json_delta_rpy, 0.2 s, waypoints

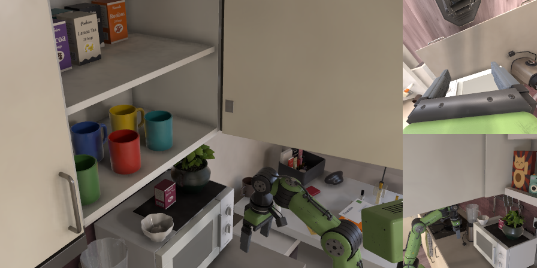R 374 -43 55, 8 2 -100, 18 98 3, 94. Camera -70 945 957, 49 -75 -44, -84 -54 -1

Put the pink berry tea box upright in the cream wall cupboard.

{"arm": {"position": {"x": 30.5, "y": 2.5, "z": -7.1}, "rotation": {"roll": 3.7, "pitch": -5.4, "yaw": -12.0}}}
